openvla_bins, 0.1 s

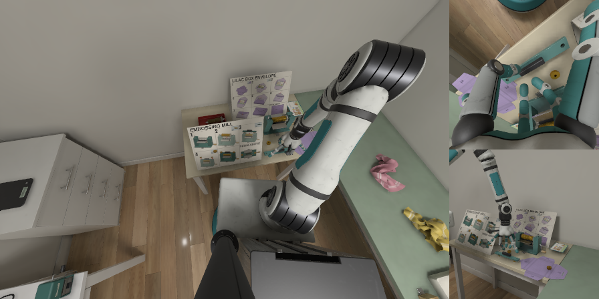R 371 -8 923, 0 44 90, -19 -88 43, 30, tips 0 -23 146, 111 -36 131, 13 18 146, -14 18 146, -111 -36 131. Base. Camera 921, 0 -44 -90

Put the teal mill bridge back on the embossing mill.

128 128 128 128 126 129 50 128 128 128 128 128 128 128 128 128 128 128 128 129 128 129 128 128 128
